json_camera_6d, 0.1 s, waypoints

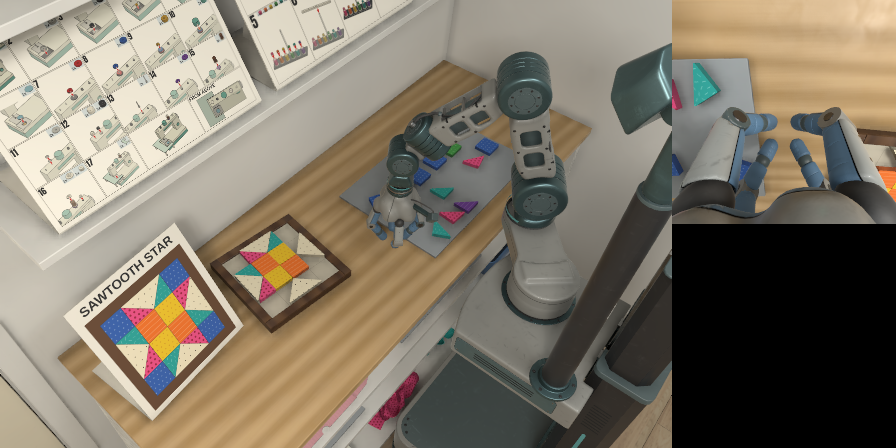R 142 24 1507, -1 65 76, -100 3 -4, 32, tips 0 -25 158, 25 0 158, 0 25 158, -25 0 157. Base. Camera 1229, -1 -65 -76
{"arm": {"position": [0.142, 0.024, 1.507], "rotation": [0.047, 0.759, -0.650, -0.999, 0.030, -0.037], "gripper": 0.032, "thumb": [0.000, -0.025, 0.158], "index": [0.025, 0.000, 0.158], "middle": [0.000, 0.025, 0.158], "ring": [-0.025, 0.000, 0.157]}, "base": [0.000, 0.000, 0.000]}

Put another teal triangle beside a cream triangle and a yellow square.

{"arm": {"position": [0.250, -0.008, 1.544], "rotation": [-0.102, 0.757, -0.646, -0.995, -0.077, 0.068], "gripper": 0.031, "thumb": [0.000, -0.025, 0.158], "index": [0.025, 0.000, 0.158], "middle": [0.000, 0.025, 0.158], "ring": [-0.026, 0.000, 0.157]}, "base": [0.000, 0.000, 0.000]}
